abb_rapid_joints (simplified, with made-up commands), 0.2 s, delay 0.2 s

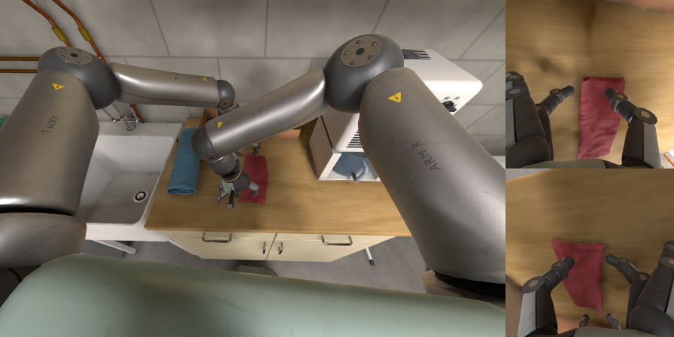R joints 107 -15 -117 95 -71 13 105, 416 66 38, 8 -21 -97, -4 98 -21, 48, tips 0 -34 145, 23 102 130, 0 32 147, -23 102 130. L joints 102 22 -120 86 -51 10 -110, 619 81 38, 13 -20 -97, 5 -98 21, 47, tips 0 33 145, 23 -99 133, 0 -32 147, -23 -101 130. Torso joints 781. Base. Head 6 54. Camera 129 9 598, 59 6 -81, 10 -100 0
T_ROB_R: MoveAbsJ [107.3,-14.8,-116.8,95.4,-70.8,13.0,104.5], v10, fine, tool0;
T_ROB_R: g_MoveTo 48.2;
T_ROB_R: Set_thumb [0.0,-33.8,144.9];
T_ROB_R: Set_index [23.0,102.1,129.5];
T_ROB_R: Set_middle [0.0,32.1,146.7];
T_ROB_R: Set_ring [-23.0,101.7,130.0];
T_ROB_L: MoveAbsJ [101.8,22.2,-120.0,86.2,-51.0,10.3,-109.8], v10, fine, tool0;
T_ROB_L: g_MoveTo 47.4;
T_ROB_L: Set_thumb [0.0,33.2,145.0];
T_ROB_L: Set_index [23.0,-98.6,132.7];
T_ROB_L: Set_middle [0.0,-31.9,146.5];
T_ROB_L: Set_ring [-23.0,-101.3,130.2];
Set_torso [780.5];
Set_base [0.0,0.0,0.0];
Set_head [5.6,53.6];

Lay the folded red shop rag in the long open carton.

T_ROB_R: MoveAbsJ [107.2,-16.1,-116.4,93.9,-71.2,13.7,104.3], v40, fine, tool0;
T_ROB_R: g_MoveTo 48.6;
T_ROB_R: Set_thumb [0.0,-34.3,144.6];
T_ROB_R: Set_index [23.0,102.3,129.2];
T_ROB_R: Set_middle [0.0,33.2,146.8];
T_ROB_R: Set_ring [-23.0,102.8,129.0];
T_ROB_L: MoveAbsJ [102.2,23.4,-120.1,87.0,-51.1,10.5,-110.4], v40, fine, tool0;
T_ROB_L: g_MoveTo 48.3;
T_ROB_L: Set_thumb [0.0,33.8,144.8];
T_ROB_L: Set_index [23.0,-102.1,128.9];
T_ROB_L: Set_middle [0.0,-32.5,146.4];
T_ROB_L: Set_ring [-23.0,-102.2,129.4];
Set_base [-0.1,0.0,0.0];
